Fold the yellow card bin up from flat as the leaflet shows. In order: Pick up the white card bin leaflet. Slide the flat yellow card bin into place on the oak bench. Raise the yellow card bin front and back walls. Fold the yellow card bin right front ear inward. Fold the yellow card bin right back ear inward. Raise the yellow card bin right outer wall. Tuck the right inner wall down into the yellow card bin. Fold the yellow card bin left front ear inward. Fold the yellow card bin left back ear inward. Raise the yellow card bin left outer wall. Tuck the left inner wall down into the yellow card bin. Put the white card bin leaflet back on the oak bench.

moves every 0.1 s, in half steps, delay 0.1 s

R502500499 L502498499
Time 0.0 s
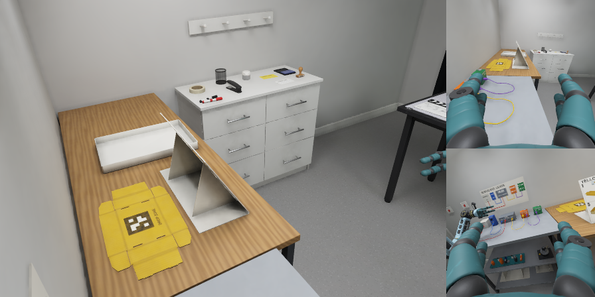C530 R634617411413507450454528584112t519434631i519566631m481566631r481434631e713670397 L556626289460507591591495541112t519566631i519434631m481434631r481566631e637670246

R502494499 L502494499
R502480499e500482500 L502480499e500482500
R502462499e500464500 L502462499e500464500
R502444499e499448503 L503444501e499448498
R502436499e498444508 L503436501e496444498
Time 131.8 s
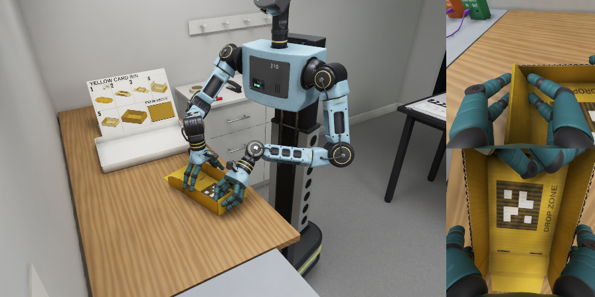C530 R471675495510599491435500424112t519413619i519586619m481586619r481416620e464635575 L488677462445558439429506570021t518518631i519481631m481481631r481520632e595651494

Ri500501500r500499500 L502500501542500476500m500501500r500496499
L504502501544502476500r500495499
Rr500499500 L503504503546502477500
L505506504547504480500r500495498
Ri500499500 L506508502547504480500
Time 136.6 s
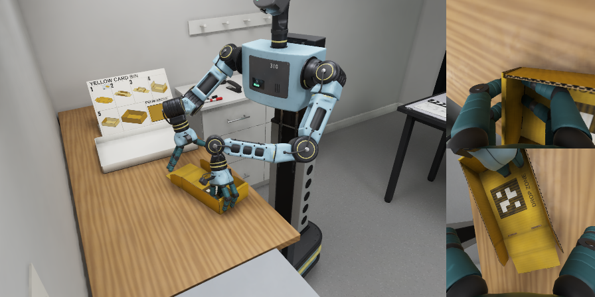C530 R462660503525595484410517461112t519405613i519595613m481595613r481405612e456633584 L490682464513592463432535564003t518508627i519488630m481489630r481508626e560641485

hold
Lt500489495i500529481r500482492
R503498499
hold
hold
Lm500528482r500483493
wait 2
R504502501499512502500
R506506502499528504500
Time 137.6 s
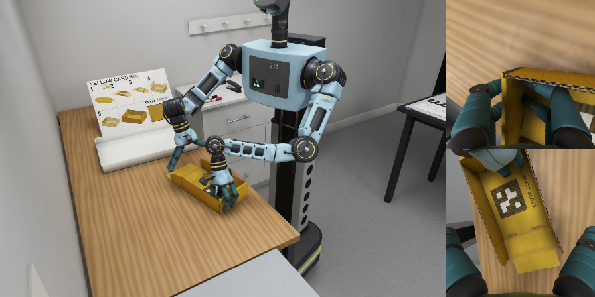C530 R462660503525595483409517462112t519405613i519595613m481595613r481405612e456633584 L490682464513592463432535564003t518508627i519488630m481489630r481508627e560641485

R507510503500546506500
R507512503499556508500 Lt501490496i500530480r500484494
R508514501499562508500
R508516501499564508500
R508516501501566509500
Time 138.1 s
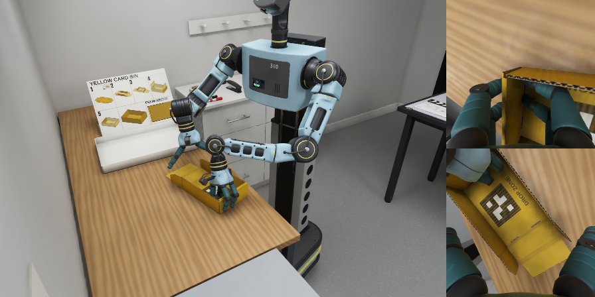C530 R463663503514596476401513495112t519405613i519595613m481595613r481405612e458636587 L490682464513592463432535564003t519508628i519488630m481489630r481508627e560641485

R508516501500566511500
R508518501500566511500
R508518501500564511500
R511520500500564511500 Li500530479m500528481r500485495
R508522501500564511500
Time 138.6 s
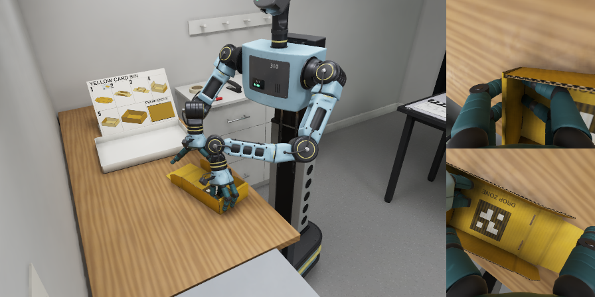C530 R463666503495597475409506542112t519405613i519595613m481595613r481405612e464641588 L490682464513592463432535564003t519508628i519488630m481489630r481508627e560641485

R511526500500566511500e530516488
R508532501498564510500e530514488
R508548501498558510500e532516491
R506564500499548508500e532518495
R504572500500532506500e527516502
